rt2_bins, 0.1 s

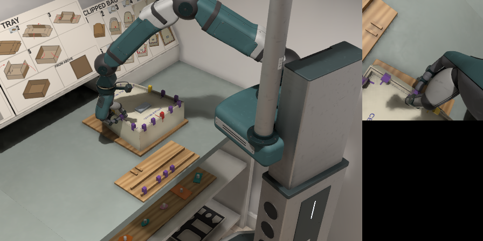R 455 366 906, 8 -56 -82, -3 82 -56, 7, tips 20 17 125, 20 38 112, 5 40 64. Base. Camera -830 993 1979, 65 -46 -60, -57 -82 1

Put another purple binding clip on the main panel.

0 128 128 127 128 128 128 255 128 128 128 128 128 128 128 128 128 128 128 128
